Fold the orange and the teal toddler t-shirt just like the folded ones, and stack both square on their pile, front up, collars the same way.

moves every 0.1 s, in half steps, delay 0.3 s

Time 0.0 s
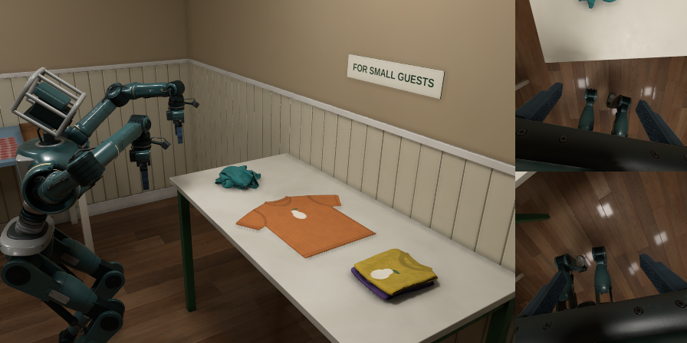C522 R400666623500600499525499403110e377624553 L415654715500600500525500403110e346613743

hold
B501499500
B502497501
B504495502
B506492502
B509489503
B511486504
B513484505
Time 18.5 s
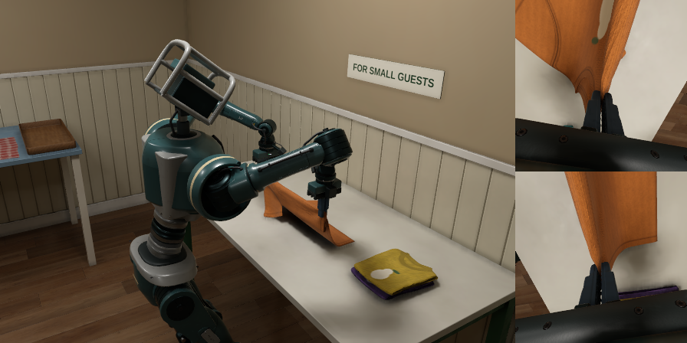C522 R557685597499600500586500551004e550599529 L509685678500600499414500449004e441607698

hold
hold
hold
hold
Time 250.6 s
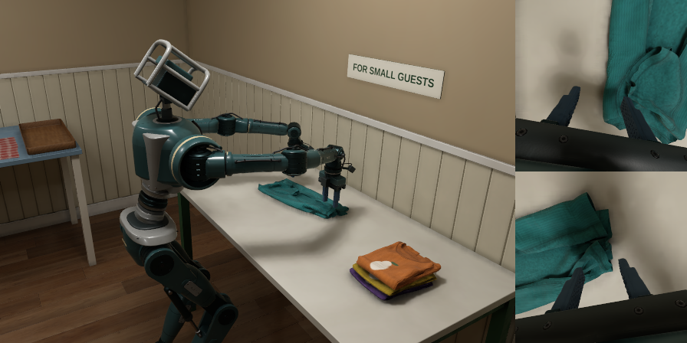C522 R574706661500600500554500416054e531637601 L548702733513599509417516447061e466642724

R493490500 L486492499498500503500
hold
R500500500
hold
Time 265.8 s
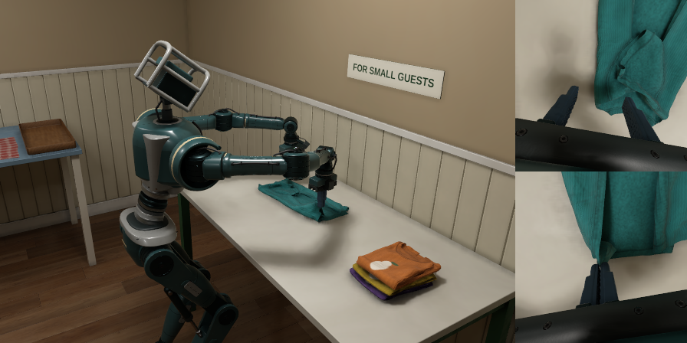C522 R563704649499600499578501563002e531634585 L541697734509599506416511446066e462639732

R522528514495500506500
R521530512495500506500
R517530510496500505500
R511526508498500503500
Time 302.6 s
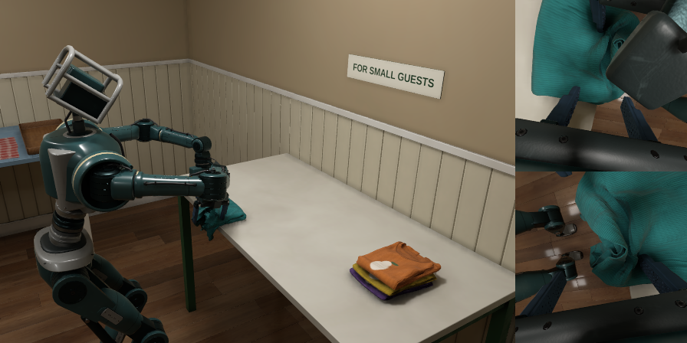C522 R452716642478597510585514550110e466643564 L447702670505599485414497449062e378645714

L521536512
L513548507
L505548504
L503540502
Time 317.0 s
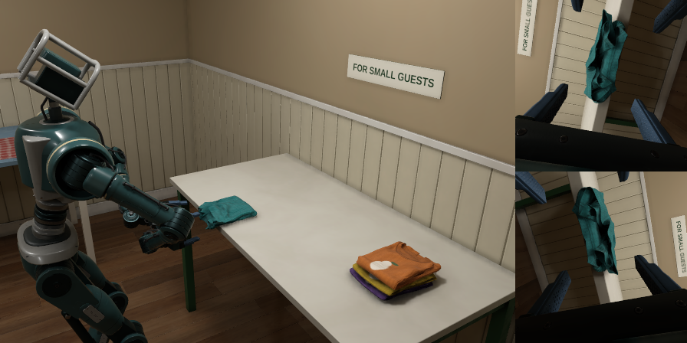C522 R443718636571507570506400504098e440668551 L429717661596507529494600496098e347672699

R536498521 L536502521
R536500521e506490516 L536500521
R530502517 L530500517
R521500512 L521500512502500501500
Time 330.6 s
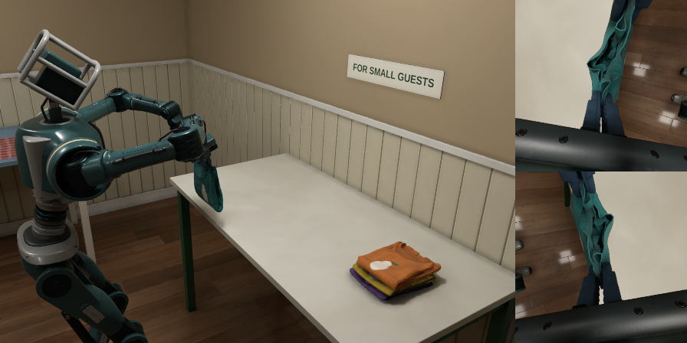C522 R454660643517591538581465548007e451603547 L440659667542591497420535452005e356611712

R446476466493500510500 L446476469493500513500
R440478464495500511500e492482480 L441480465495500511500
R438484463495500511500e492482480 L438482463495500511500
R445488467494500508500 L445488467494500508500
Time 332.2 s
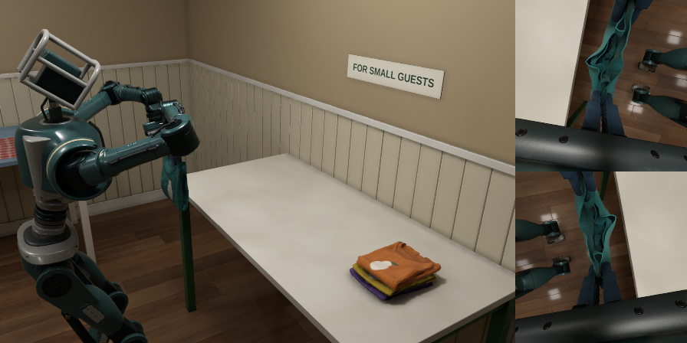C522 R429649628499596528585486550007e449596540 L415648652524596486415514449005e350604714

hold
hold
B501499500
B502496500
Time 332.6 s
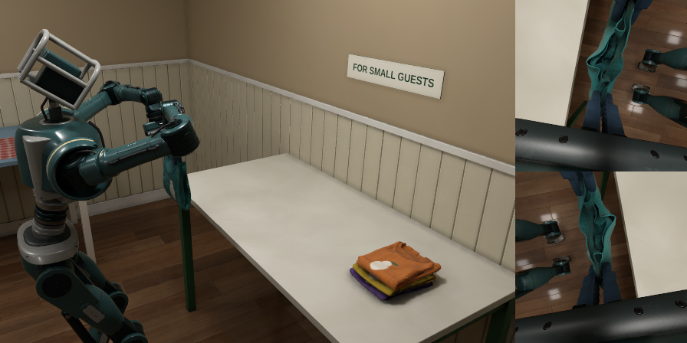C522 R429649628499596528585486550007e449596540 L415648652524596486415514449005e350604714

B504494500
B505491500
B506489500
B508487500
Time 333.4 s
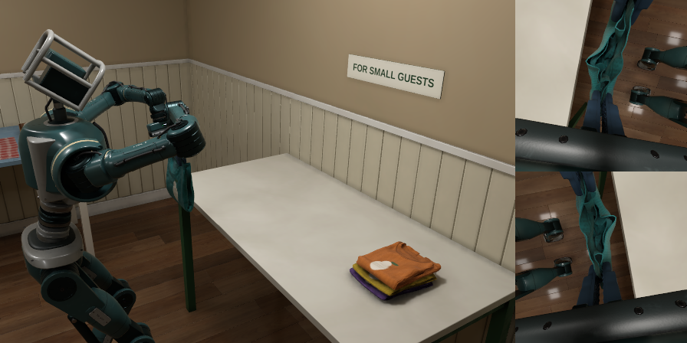C522 R434649625500596528585486550007e454596537 L420648649524596486415514449005e355604711

B513477500
B514476500
B516474500
B517472500
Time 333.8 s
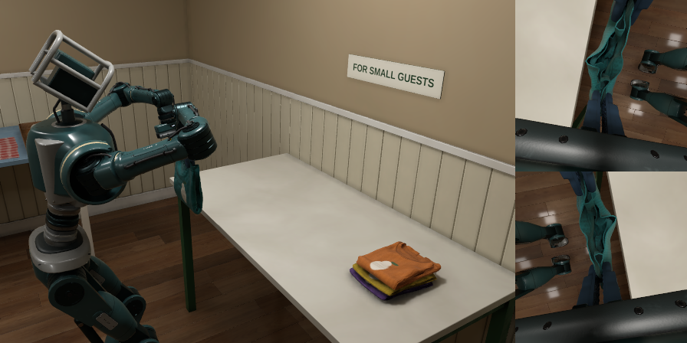C522 R443649621500596527585486550007e462596533 L428648645524596486415514449005e364604706

B517470500
B518468501
B519467501
B520466500
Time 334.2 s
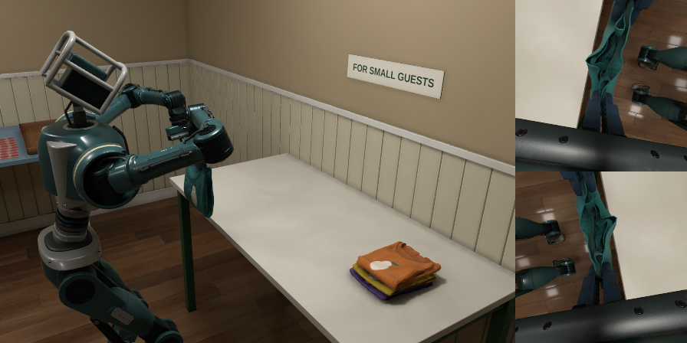C522 R454649614499596527585486550007e474596526 L440648638524596486415514449005e375604700

B521465500
B521464500
B521464500
B522462500
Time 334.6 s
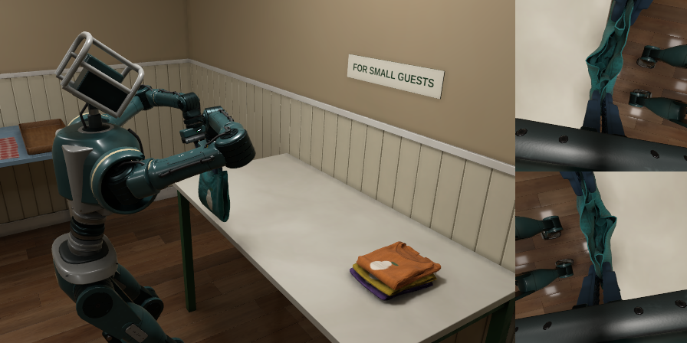C522 R469649606499596527585486550007e489596518 L455648630524596486415514449005e390604691

B523461500
B523461500
B523461500
B523461500
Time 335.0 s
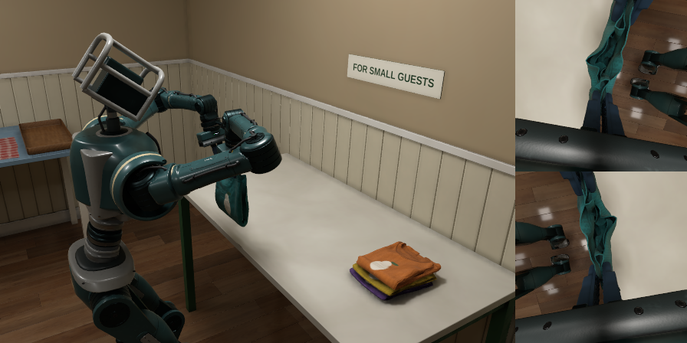C522 R485649597500596527585486550007e505596509 L471648621524596486415514449005e406604682

B523460500
B523460500
B523461501
B523461501
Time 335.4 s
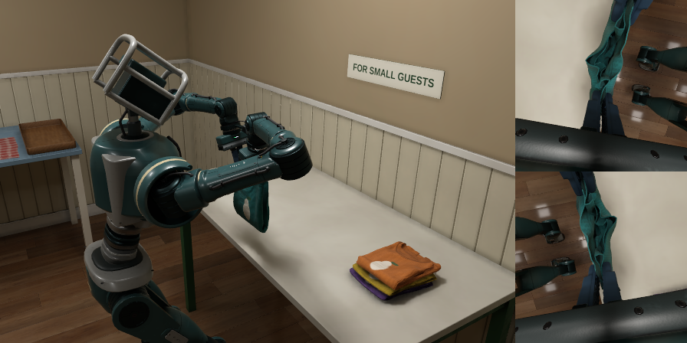C522 R501649588499596527585486550007e523596499 L486648612524596486415514449005e424604672

B523461500
B522462500
B522462500
B521463500
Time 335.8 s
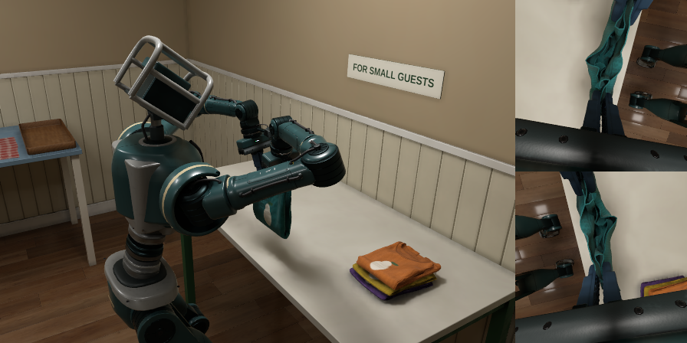C522 R521649577499596527585486551007e541596490 L506648601524596486415514449005e441604663

B521463500
B521465500
B520466500
B519467500
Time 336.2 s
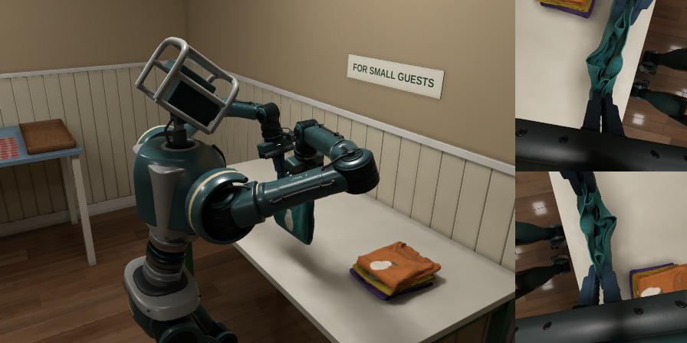C522 R537649568499596527585486551007e558596480 L523648592524596486415514449005e458604653

B518468500
B518470500
B517472500
B515474500
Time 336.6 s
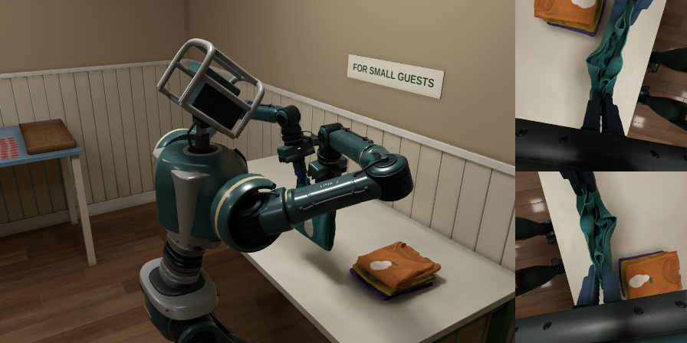C522 R553649559499596527585486551007e573596472 L539648583524596486415514449005e474604645

B514475501
B514477501
B513479500
B511481500
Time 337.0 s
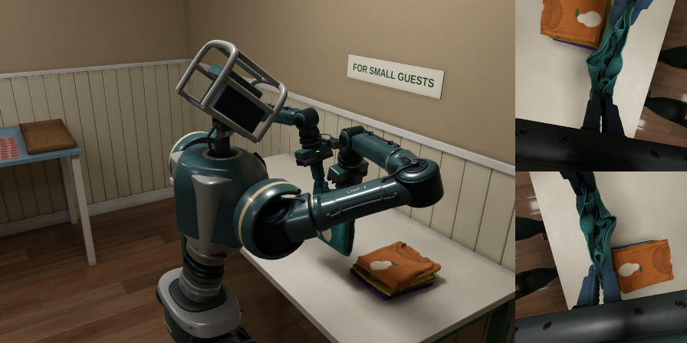C522 R566649552499596527585486551007e586596464 L552648576524596486415514449005e487604637

B510482500
B509484500
B508487500
B506489500
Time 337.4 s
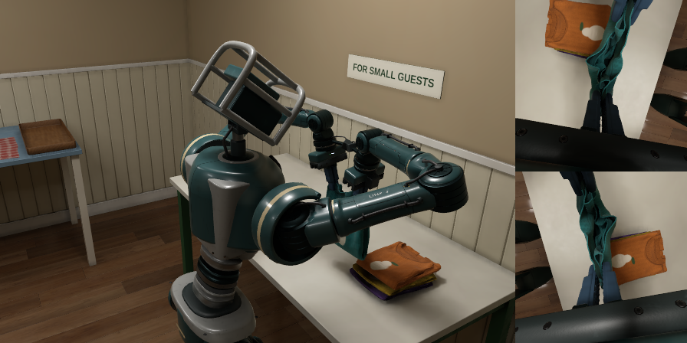C522 R576649547499596527585486551007e596596459 L561648571524596486415514449005e496604632

B505492500
B504494500
B502496500
hold
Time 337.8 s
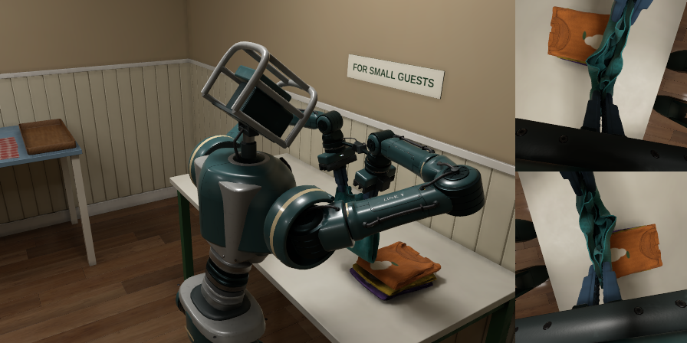C522 R582649544499596528585486551007e602596456 L567648568524596486415514449005e502604629

hold
hold
hold
hold
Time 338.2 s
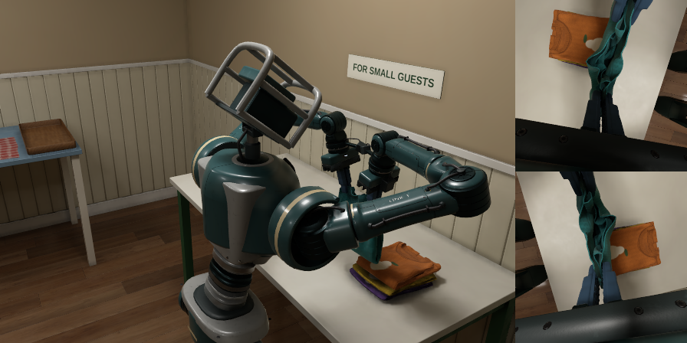C522 R584649543499596528585486551007e604596455 L569648566524596486415514449005e504604628

hold
hold
hold
R506500492 L506500492
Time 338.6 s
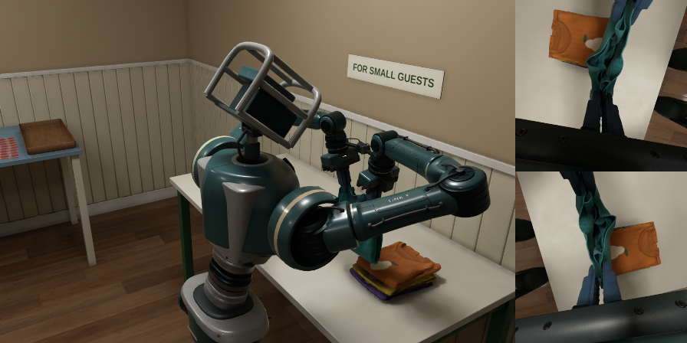C522 R583649542499596528585486551007e603596455 L569648566524596486415514449005e504604628

R511500481 L511500481
R515502472499500502500 L515502472499502502500
R518504468 L519504470
R519506470499502502500 L519508470499500502500
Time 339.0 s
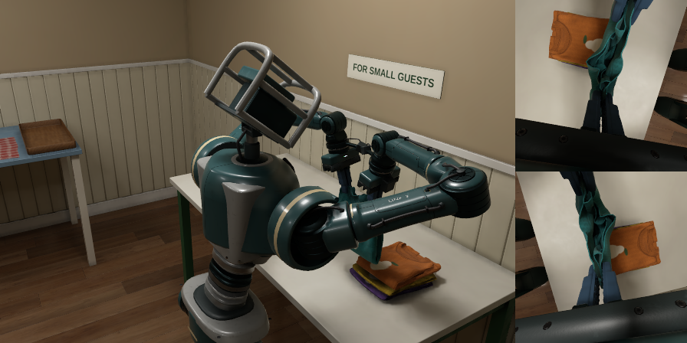C522 R584649542499596527585486551007e603597454 L570648566524596486415514449005e505604627

R518508471499502502500 L518510471499500502500
R517514473498500503500 L520514472499502502500
R516518474498500503500 L519518474498502503500
R514526483498502503500 L514526483
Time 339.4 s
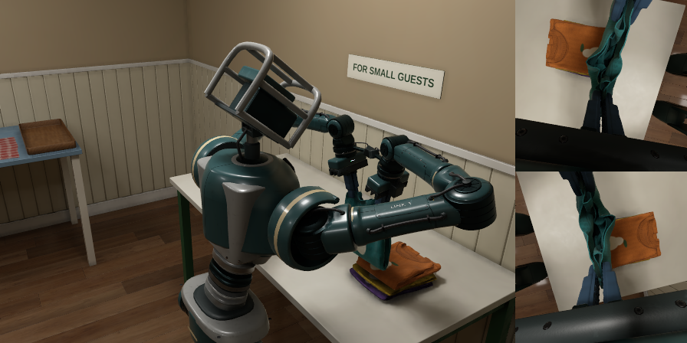C522 R588650535499596527586487550007e603599447 L574649559523596485415513450005e511604624

R510530493498502503500 L510530493498500503500
R506528499e501506498 L507528500498500503500
R504522501499500502500 L506522502e503506500
R503510502 L502512501499500502500
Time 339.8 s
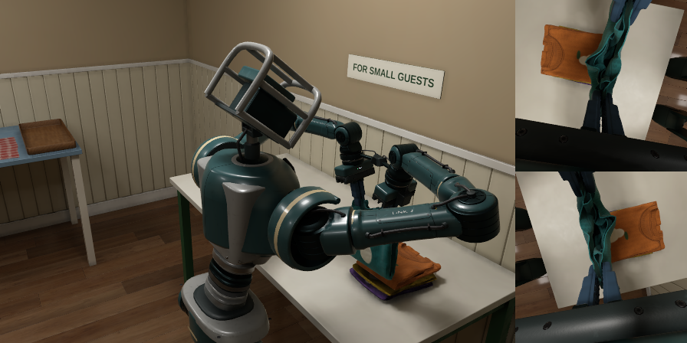C522 R592655530497597526586490550007e603603442 L578654554521596484414510450005e517606620

hold
R500500500
hold
hold
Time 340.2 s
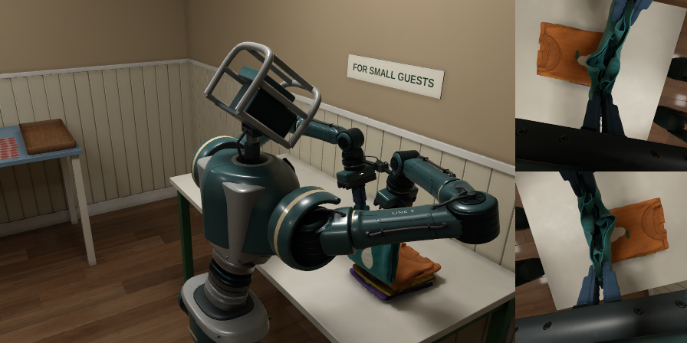C522 R592659530496597525586491550007e604604442 L579658554520597483414509450005e518608620

hold
hold
R498500499 L498500499
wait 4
R506504505500500503500 L506504505500500503500
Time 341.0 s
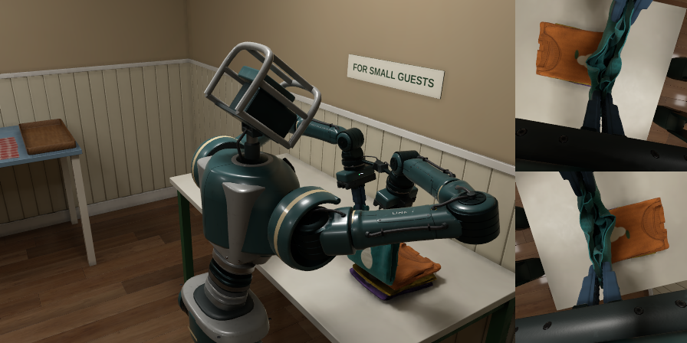C522 R592659530496597525586491550007e604604442 L578658554520597483414509450005e518608620

R516508509499500504500 L516510509
R524514515496500505500 L524516515498500503500
R529518518496500505500 L529518518496500505500
R530518519 L530518519496500505500
R532516518498500503500 L532518518498500503500
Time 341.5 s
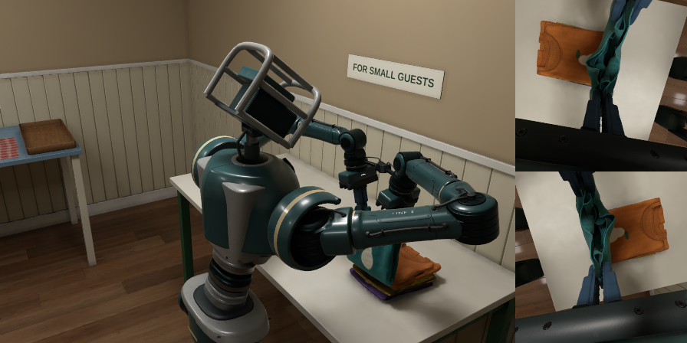C522 R594660531494597525586492550007e604605443 L580659555518597483414508450005e519608620

R532516518496500505500 L532516518498500503500
R532516521 L532516518498500503500
R532516521499500504500 L532516518498500503500
R532516518499500504500 L530518519498500506500
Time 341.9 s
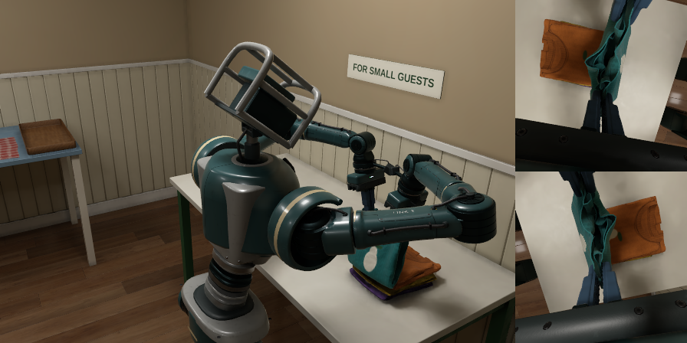C522 R601663535492597523587496550007e606607447 L587663559516597481413504450005e521612619

R530520517498500503500e504506525 L530520519
R529522518498500503500e503504527 L529522518498500503500
R529522518498500506500 L528522515496500505500
R529522518498500506500 L527524517e515512486
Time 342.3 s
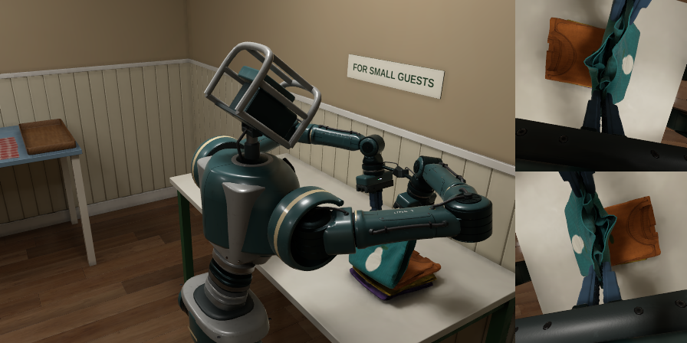C522 R608668540488597521587500550007e607610453 L595667564512597479413500450005e525616616

R527524517498500503500 L528526515498500503500e516510484
R526526516498500503500 L526526516496500505500
R527528514498502503500 L526526516498500506500
R525528513498502503500 L526528516499500504500
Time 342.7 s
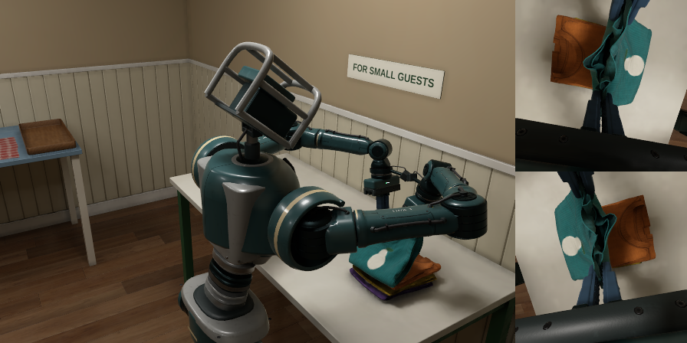C522 R615673544484597519586504550007e608612459 L601672568509597477413497450005e528619613

R524528515498500503500 L525530513498500503500
R524530515498500503500 L522530514498500503500
R524530515498500503500 L522530514498500503500
R522532514499500504500 L522530514498500503500
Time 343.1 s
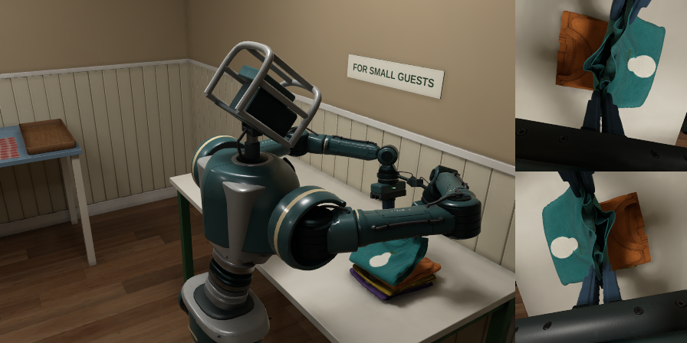C522 R620678547482597518587507549007e608616465 L606677571506597476413493451005e532622609

R521534512499500504500 L521534512499498504500
R519534511498500503500 L519534511499498504500
R517536510498500503500 L516536509
R516536509498500503500 L514534508499500502500
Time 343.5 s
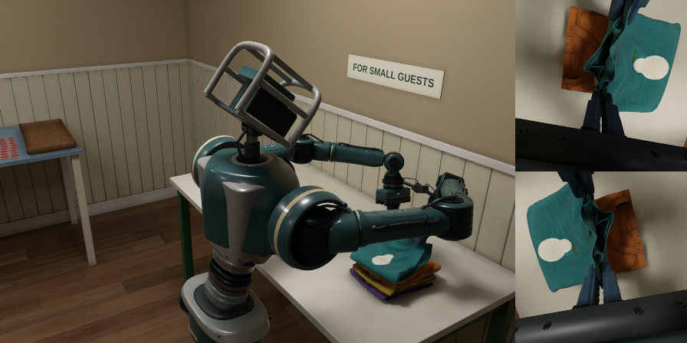C522 R626686550479596516586511550007e608621472 L612685574503596473414489451005e536627604

R510530507 L511530505
R506524505 L506524505499500502500
R503512502
L500504500
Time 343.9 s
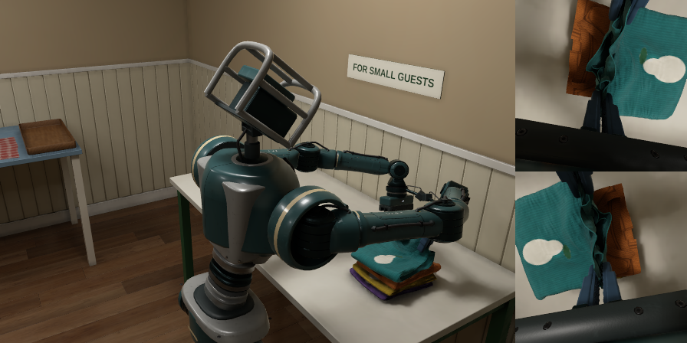C522 R629694552476596514586514549007e606627479 L615693576501596473414487450005e540632597

hold
hold
hold
hold
hold
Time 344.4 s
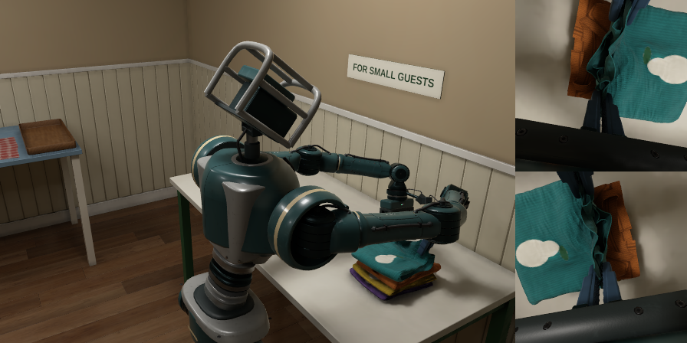C522 R630696553477596514586513549007e606629481 L616695577501596472414486451005e541634594

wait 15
R503500502500500500505 L503500502500500500510
R506502505501500498514 L508500503501500498516
R509502504 L509502504
R511502505502500497514 L511502505502500497519
R513502507502500497500 L511502505502500497500
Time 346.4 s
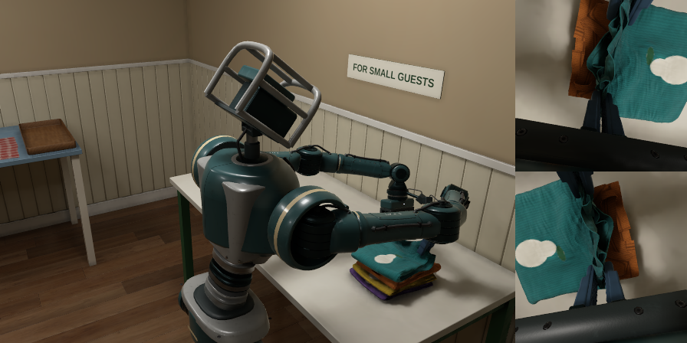C522 R630696553477596515586513549017e606629481 L616695577501596473414487450010e541634594

R513502507502500497512 L511502508502500497512
R510502507502500497500 L510502507502500497500
R506502505 L508502503502500497500
R503500502
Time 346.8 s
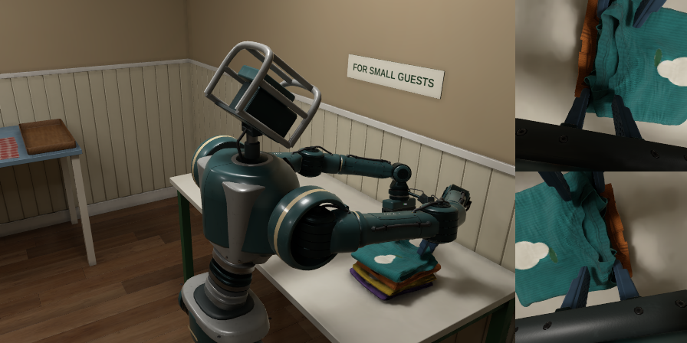C522 R633696554479596516586511550039e605629482 L619696578503597474414489450038e542634591

L502500501
hold
hold
hold
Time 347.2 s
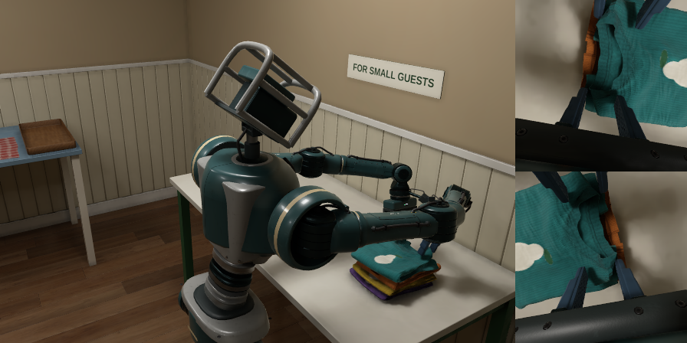C522 R634697555480597517586509550042e605630484 L620696579505597475414491450041e543634590

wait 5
R510498507502500494500 L510498507502500494500
R522496514507500487500e500488500 L522496514505500489500
R534490522510500483500 L535490520510500483500
R538484522512500479504 L539484521512502479504
R532470518510500483500 L530470519510500483500
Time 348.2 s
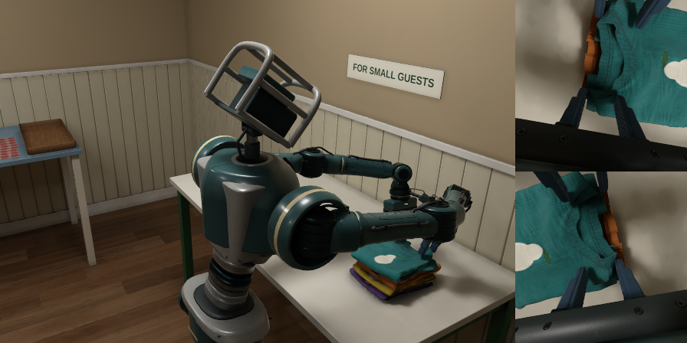C522 R635697556482597517586507550042e605629484 L621696580506597476414493450041e543634590

R519458508507502487503 L517460510507500487506e494472523
R506454502504500491500 L505456506506500492500
R497458493502500494505 L493458503504498495504
R489462485501500496500 L482460497502498497500
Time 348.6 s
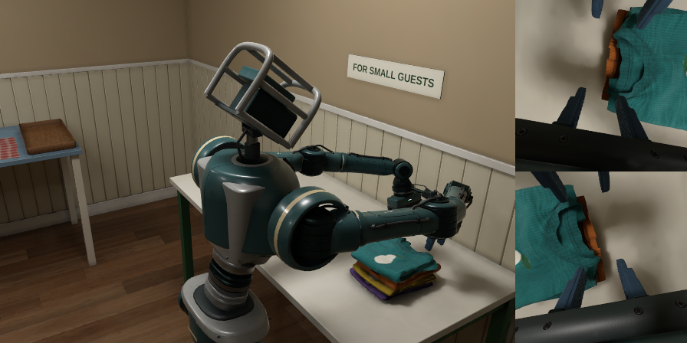C522 R641694560493597524586493550046e605627484 L627693584517597482413507451045e543632590

R484462478499498494504 L472462497504498498504
R481464472499498494500e506466457 L464466496504498498500
R478466469500500497503 L462466495504498498504
R476466468500500497500 L462466495
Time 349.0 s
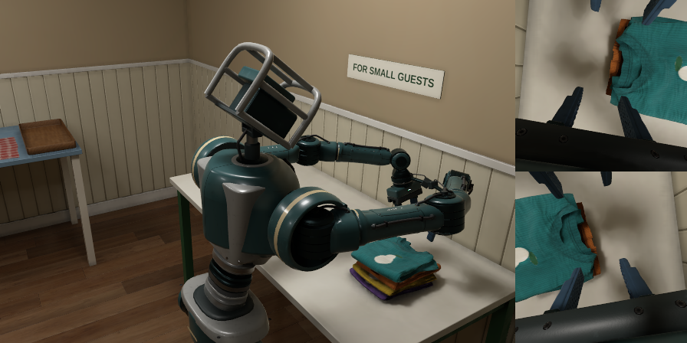C522 R642683559500596527586486549054e607621478 L627682584523596487414514450053e540625598

R478468469500498497504 L463468493503500500504
R479468470 L465466494503500500500
R478468472498500499503 L465466494502500501503e478470521
R477468474 L466468493502500501500
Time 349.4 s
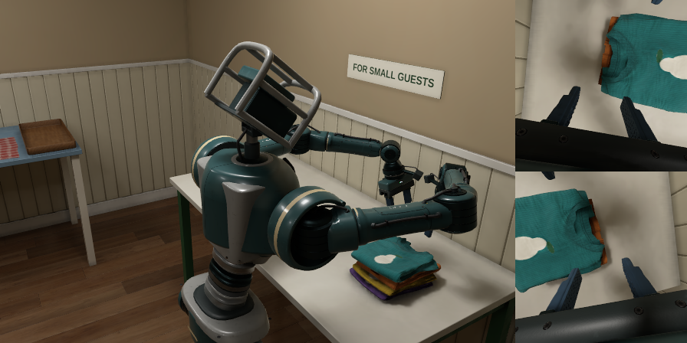C522 R637675552503596527585483550061e608614468 L619675583525596490415517449061e533619608

R477470474497500500504 L464470491502500501504
R475470472497500500500e494474474 L464470491500500503500
R475470472498500499503 L466468493500500503503
R474470471498500499500 L464470491502500501500
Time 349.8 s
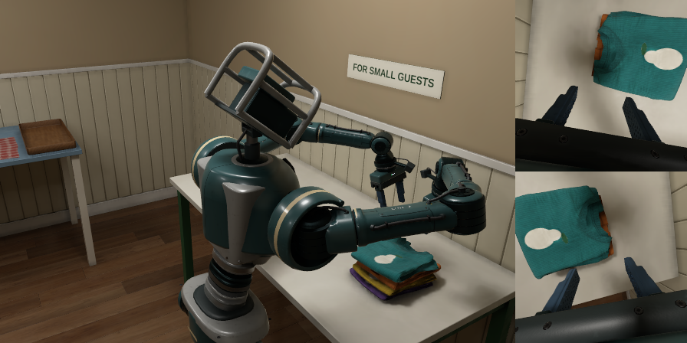C522 R632668546505596526585482550068e607610460 L611667582525596492416518450068e527613613

R474472471 L463472490502500501500
R480476476498500499500 L469476492
R486484482 L478484496
R491492491 L488494499502500501500
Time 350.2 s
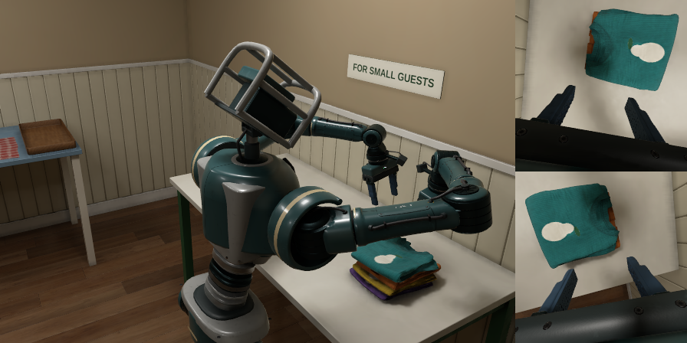C522 R627662540505597525584482551075e606606453 L603661580524597493415518450075e522609617

R497498498499500502503 L497498500502500501503
L501500498
hold
L500500500
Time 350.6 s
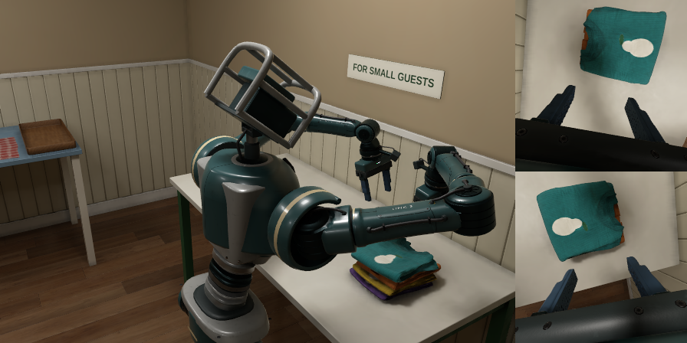C522 R623658536506597524584482551075e605604449 L598657579524597494415518450075e519607619

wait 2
B497500500
B488500500
B475500500
B462500500
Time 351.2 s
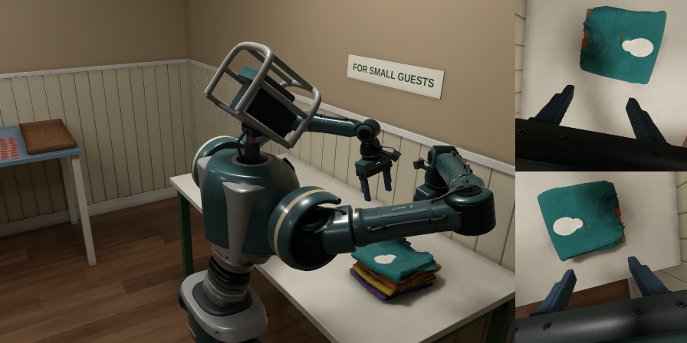C522 R623658536505597524585483551078e605604449 L598657579523597494415517450078e519607619

B452500500
B444500500
B440500500
B438500500
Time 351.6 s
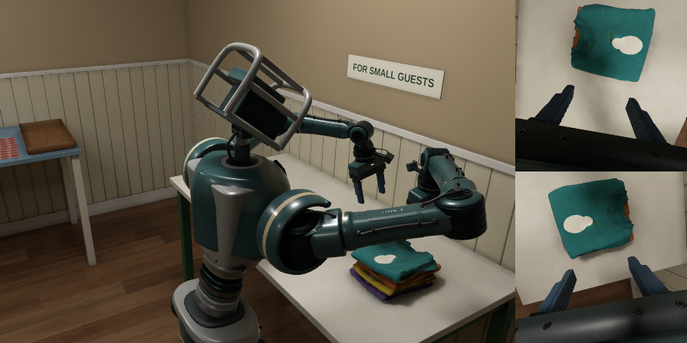C522 R615658531505597524585483551078e597604444 L589657574523597494415517450078e511607614

B440500501
B443500501
B449500500
B459500500
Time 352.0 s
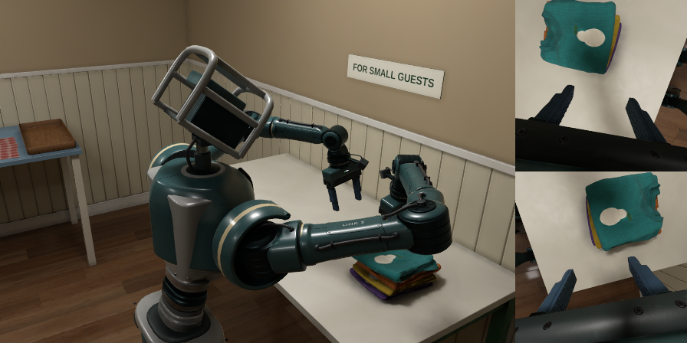C522 R595658519505597524584483551078e574604431 L570657562523597494415517450078e489607600

B470500500
B484500500
hold
hold
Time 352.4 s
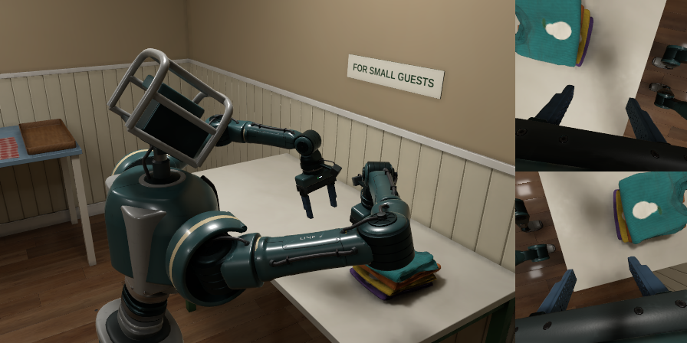C522 R574657507506597524584483551078e555604419 L549657550524597494415518450078e469607589

hold
hold
hold
hold
